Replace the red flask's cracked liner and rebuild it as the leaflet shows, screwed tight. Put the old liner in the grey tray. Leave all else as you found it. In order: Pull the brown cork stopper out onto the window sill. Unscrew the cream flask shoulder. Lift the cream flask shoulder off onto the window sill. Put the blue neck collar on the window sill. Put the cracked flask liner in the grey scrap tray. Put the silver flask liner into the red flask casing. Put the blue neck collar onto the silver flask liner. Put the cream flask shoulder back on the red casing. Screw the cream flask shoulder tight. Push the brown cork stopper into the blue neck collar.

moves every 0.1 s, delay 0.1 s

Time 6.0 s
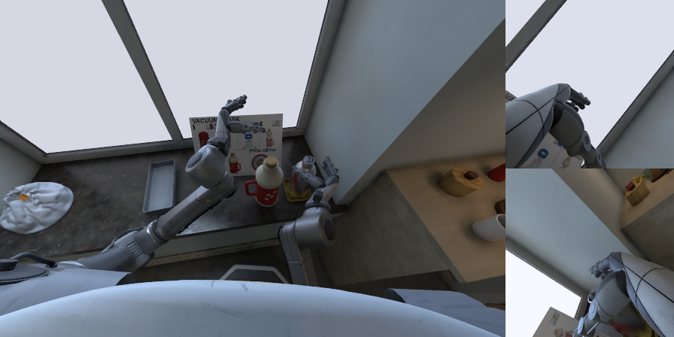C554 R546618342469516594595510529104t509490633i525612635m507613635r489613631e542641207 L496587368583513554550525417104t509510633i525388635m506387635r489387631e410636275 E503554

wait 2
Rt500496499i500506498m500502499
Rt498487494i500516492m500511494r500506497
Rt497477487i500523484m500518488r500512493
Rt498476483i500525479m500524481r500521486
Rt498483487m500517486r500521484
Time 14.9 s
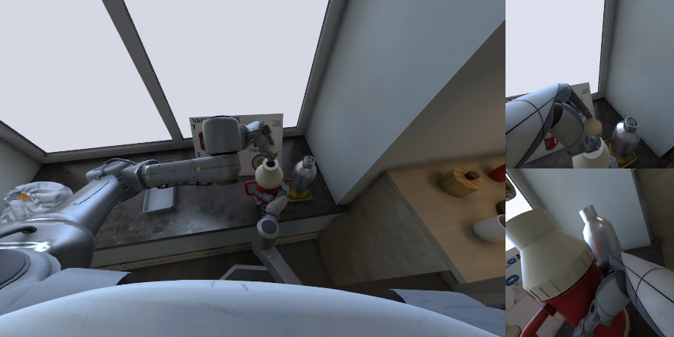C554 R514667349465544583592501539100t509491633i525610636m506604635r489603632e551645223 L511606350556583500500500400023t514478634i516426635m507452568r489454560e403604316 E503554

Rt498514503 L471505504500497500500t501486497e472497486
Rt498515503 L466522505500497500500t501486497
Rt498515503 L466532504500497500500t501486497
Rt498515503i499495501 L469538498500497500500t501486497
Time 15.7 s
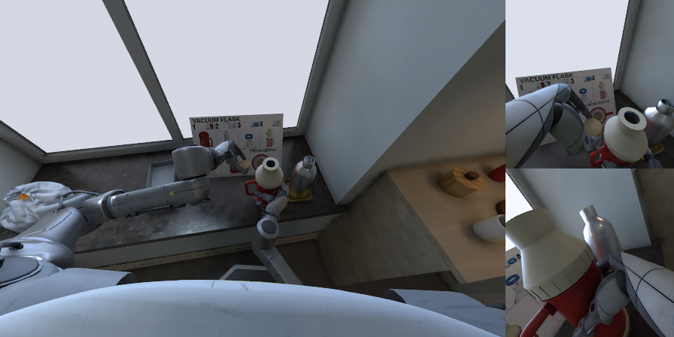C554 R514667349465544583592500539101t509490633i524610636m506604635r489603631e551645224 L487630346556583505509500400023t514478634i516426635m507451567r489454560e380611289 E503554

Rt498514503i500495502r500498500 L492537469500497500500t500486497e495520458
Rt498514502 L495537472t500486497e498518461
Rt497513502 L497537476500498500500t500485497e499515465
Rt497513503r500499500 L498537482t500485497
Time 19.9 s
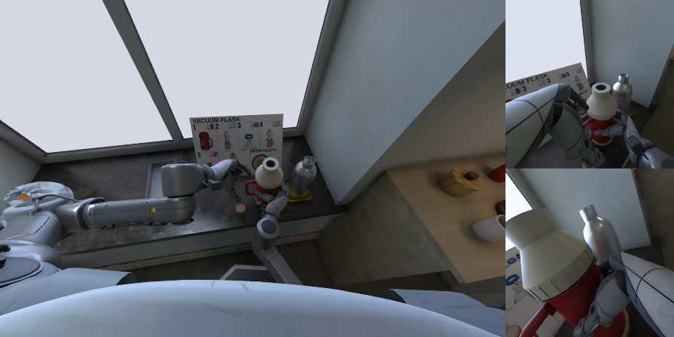C554 R514668349465544583592501539094t509493634i525604637m507603636r489602631e551645224 L491629329546588485458507409059t510501634i516398636m507453580r489457571e371595296 E503554

Rt495539501 L519490498504538505500e508439551
Rt495539501 L519489498504538505500
Rt495539501 L519489498504538504500
Rt495539501r501493501 L520490498505538504500
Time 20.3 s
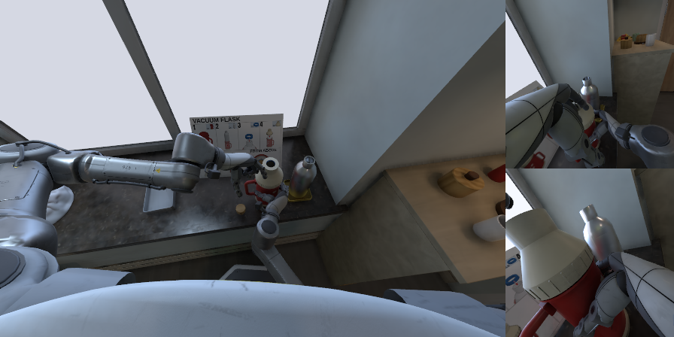C554 R514668349465544583592501539094t509493634i525604637m507603636r489601631e551645224 L497626327528592472419507441059t510501634i516398636m507453580r489457571e375576312 E503554

R501499499t495539501i499486502 L519490500505538504500e544438543
Rt495539501 L517490502505538503500e548452535
Rt495539501r500494500 L515489504505538501500e545476526
Rt495539501 L514488505505538500500
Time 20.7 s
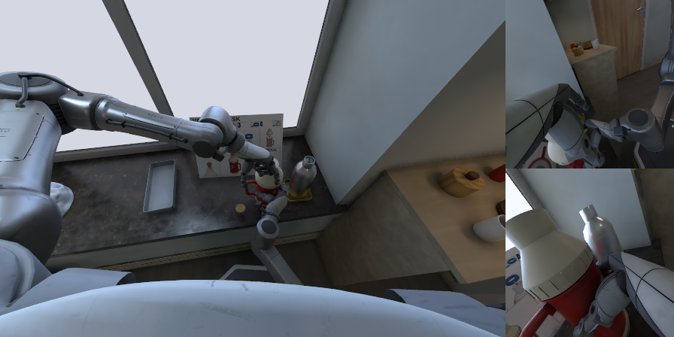C554 R514667349465544583592501539094t509493634i525604637m507603636r489601631e551645223 L504623327506595469400504495059t510501634i516398636m507453580r489457571e393551330 E503554

Rt494539501 L512489507504538498500
Rt494539501 L510490510504538497500
Rt494539501i500486502 L508490512504539496500
Rt494539501 L507490514503538495500e541507510
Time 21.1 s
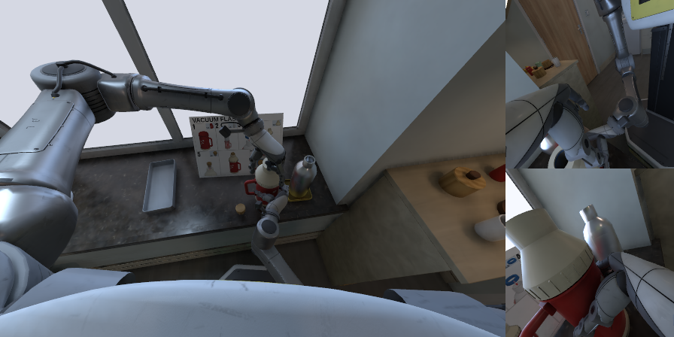C554 R514667349465544583592500539094t509493634i525604637m507603636r489601631e551645223 L508618330493597477414505551059t510501634i516398636m507453580r489457571e409552337 E503554

Rt494539501 L506491515503538494500e543502509
Rt494539501 L505492515503538494500e541500507
Rt494539501 L505492515504538495500e541500505
Rt494539501 L505492515504538495500e542497504
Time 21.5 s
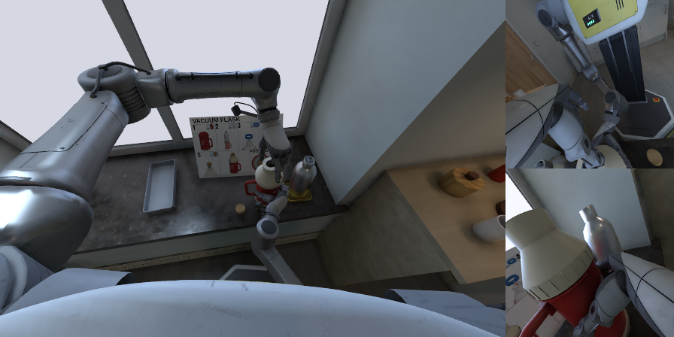C554 R514667349465544583592501539094t509493634i525604637m507603636r489601631e551645223 L509615337492599487456508590059t510501634i516398636m507453580r489457571e425555341 E503554

Rt493539501r501493501 L505491515504538495500e537494502
Rt493539501 L504492515504537495500e534492501
Rt493539501 L503496515504536495500e531482500
Rt493539501r501494501e502500502 L503502513503532496500e528475500
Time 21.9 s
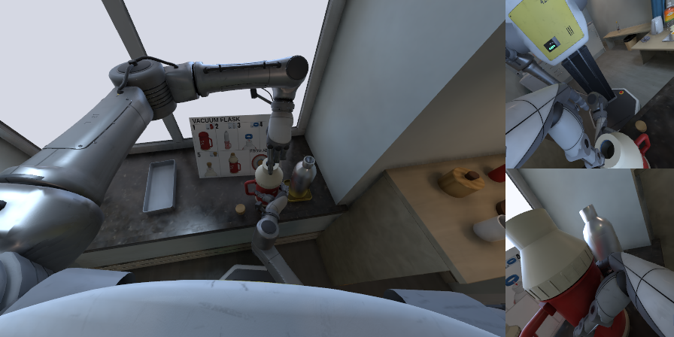C554 R514668349465544583592501539094t509493634i525604637m507603636r489601632e551644223 L511612345497600497519504598059t510501634i516398636m507453580r489457571e443550342 E503554

Rt493539501 L502511508503520498500e518488499
Rt493539501m500484500e500504501 L501519503502508499500e509505499
Rt493539501r500495500 L500515501
Rt493538501 L500507500
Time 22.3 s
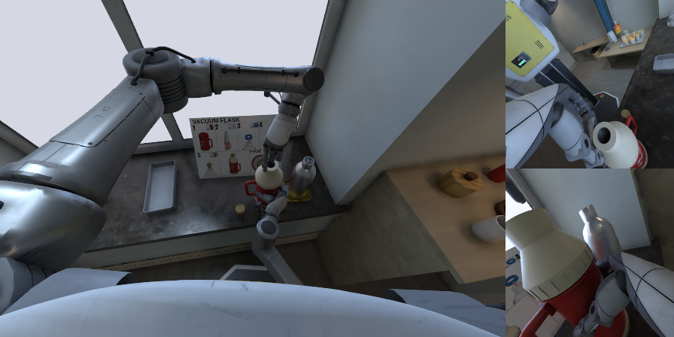C554 R514668349465544583592501538094t509493634i525604637m507603636r489602632e551645224 L512617349500600500543500590059t510501634i516398636m507453580r489457571e448548342 E503554

Rt493538501 L500501499
Rt493538501r500494501
Rt493538501
Rt492538501i499487502
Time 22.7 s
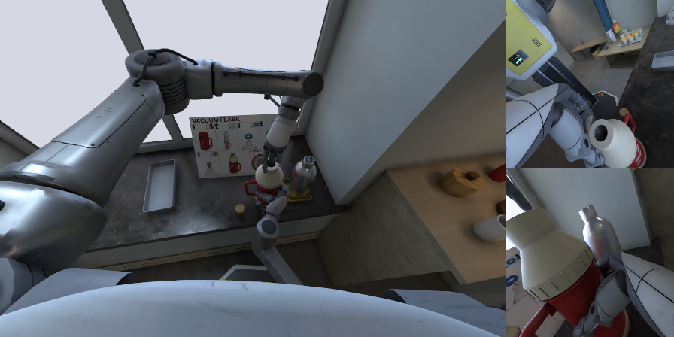C554 R514667349465544583592501539094t509493634i525605637m507603636r489602632e551645223 L512618349500600500543500590059t510501634i516398636m507453580r489457571e448549342 E503554

Rt492538501r501495500
Rt492538501
Rt492538501
R499499500t492538501r500494501
Rt492538501
Rt492538501
Rt492538501r501495500
Rt492538501
Rt492538501 L499503499t500497500i500502500
Rt492538501r500494501 L500509500t501495500i500504500
Rt492538501 L500514500
Rt492538501 L500516499t500497500
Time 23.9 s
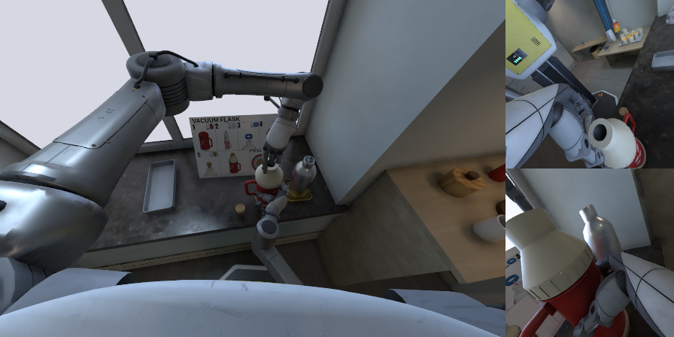C554 R514667349465544583592501539095t509493634i525605637m507603636r489602632e551645223 L512621349500600500543500590054t511497634i516401636m507453580r489457571e449551342 E503554

Rt492538501 L500515499t501487500i501513500m500500498r500499498
Rt492538501r501495500 L500513499t500499500i500499500m500499500r500499500
Rt492538501 L499509499t500502500i500498500r500500501
Rt491538501i500487502 Lt499507500m500500501
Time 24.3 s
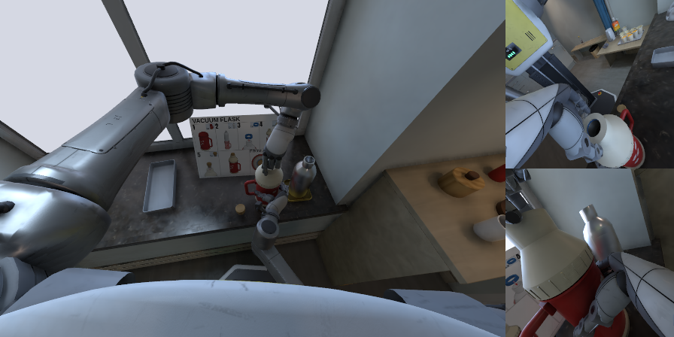C554 R514667349465544583592501539095t509493634i525605637m507603636r489602632e551645223 L512627349500600500543500590043t512490634i517408636m507453579r489456570e450555341 E503554

Rt491538501r500494501 L500500499
Rt491538501 L500499499t500501500
Rt491538501
Rt491538501r501495500 Lt500498500i500501500
Rt491538501 Lt501496500i500503500
Rt491538501
Rt491538501r500494501 Lt501496500i500503500
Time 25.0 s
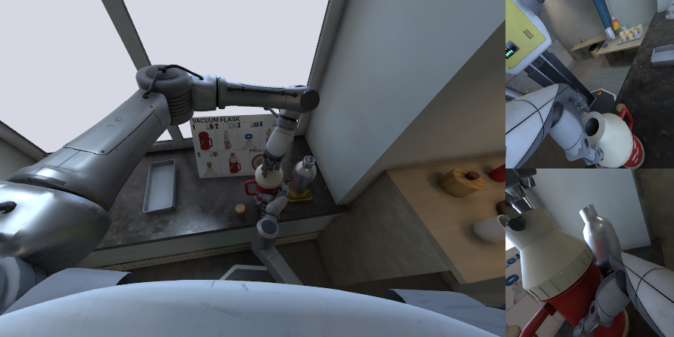C554 R513667349465544583592501539095t509493634i526605637m507603636r489602632e551645223 L512628349500600500543500590045t512491634i516406636m507453580r489457572e449555341 E503554

Rt491538501 Lt501496500i500503500
Rt491538501
Rt491538501r500495500 Lt501497500i500503500
Rt491538501 Lt500502500i500503500
Rt491538501 Li500503500
Rt491537501r501494501 Li500503500
Rt491537501 Li500504500
Rt491537501 Lt500501500
Rt491537501r500495500 Lt500501500i500504500
Rt491537501 Li500505500
Rt491537501 Lt500501500i500505500
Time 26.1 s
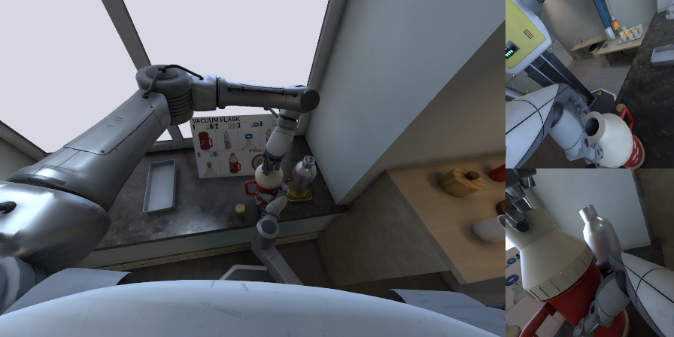C554 R514667349465544583592501539095t509493634i526605637m507603636r490602632e551645223 L512628349500600500543500590043t512492634i516414636m507453580r489457572e449555341 E503554

Rt491537501r501494501 Lt500501500i500506500
Rt491537501 Lt500501500i500506500
Rt491537501 Lt500497500i500505499
Rt491537501r500495501 Lt501483499i502517496m500500498r500500498
Rt491537501 Lt502467496i504531490m500500496r500500497
Rt491537501 Lt503456490i506541483r500500497
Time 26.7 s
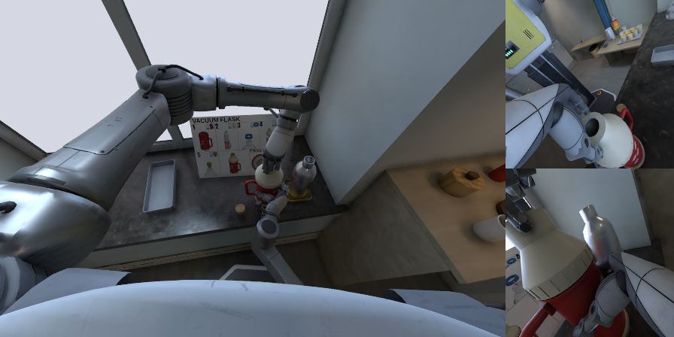C554 R514667349465544583592501539094t509493634i526605637m507603636r490602632e551645224 L512628349500600500543500590038t512491634i516420635m507453580r489457571e449555341 E503554

Rt491537501 Lt503457490m500500497r500500497
Rt491537501 Lt504456489i506543482m500500497r500500497
Rt491537501 Lt503456489m500500497r500500497
Rt491537501 Lt504457489m500500497r500500497
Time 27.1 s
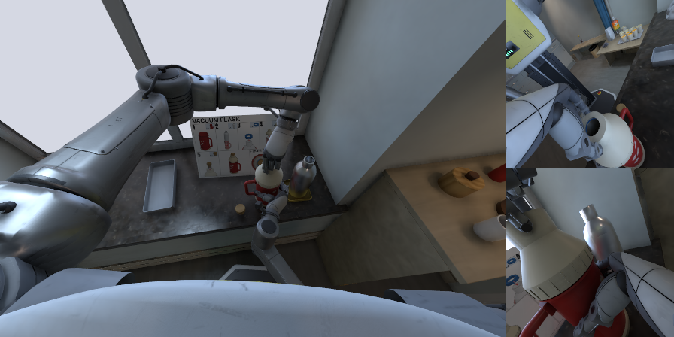C554 R513667349465544583592501539094t509493634i526605637m507603636r489602632e551645224 L512628349500600500543500590035t512488634i517421635m507453574r489457567e449555341 E503554

Rt491537501i499488502 Lt504457489m500500497r500499497
Rt491537501 Lt503457489m500500497r500499497
Rt491537501 L499499499500498500500t503457489m500500497r500499497
Rt491537501 L499499499500496500500t504457489m500499497
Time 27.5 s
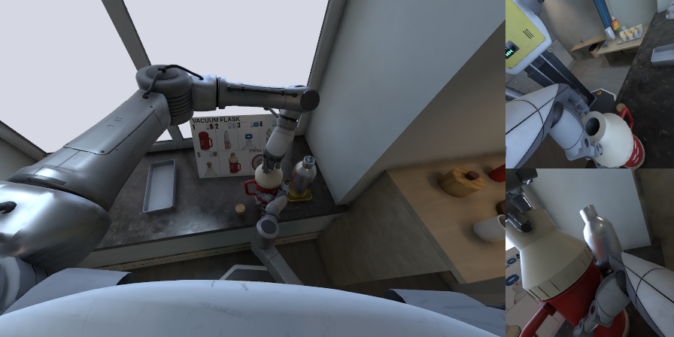C554 R513667349465544583592501539095t509493634i526605637m507603636r489602632e551645224 L512628349500600500543500590035t512488634i518421635m507453571r489456563e449555341 E503554

Rt491537501r501496500 L500499499500493500500t503457489r500499498e497499500
Rt491537501 L500499499500490500500t504457489
Rt491537501 L500499499500486500500t504457489m500499499r500498499
Rt491537501m499483499r500495500 L500499499500482500500t504457489
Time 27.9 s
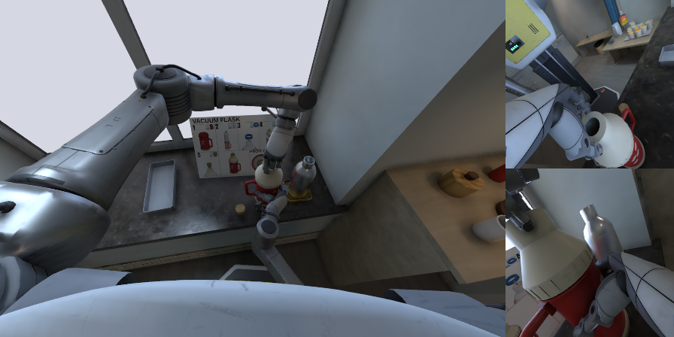C554 R513668349465544583592501539095t509493634i526605637m507603636r490602632e551645224 L512629349500600500534500594036t512488634i519421635m507452568r489455561e448555341 E503554

Rt491537501 L500499499500477500500t504457489e484500501
Rt491537501 L500499499499470500500t504457489
Rt491537501r500494501 L501499499500462499500t504457489
Rt491537501 L501499499500453499500t505457489e457497499
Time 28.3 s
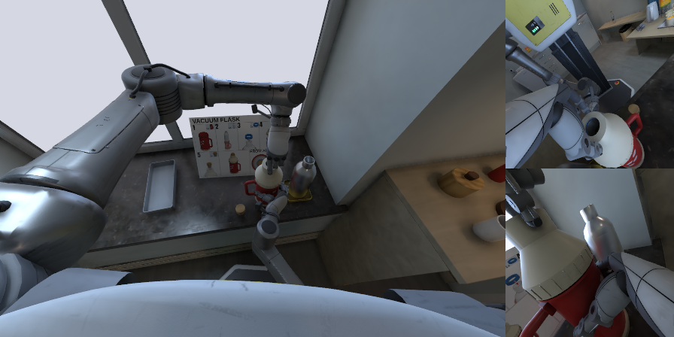C554 R513668349464544583592501539095t509493634i526605637m507603636r490602632e551645224 L513629349499600500501500600036t512489634i518421635m507451568r489453560e441556342 E503554

Rt491537501 L501499499500448499500t505457489
Rt491537501r500495500 L501499500500447499500t505457489
Rt491537501 L501499500500449499500t505457489e459485494
Rt491537501 L500499500500453498500t505457489
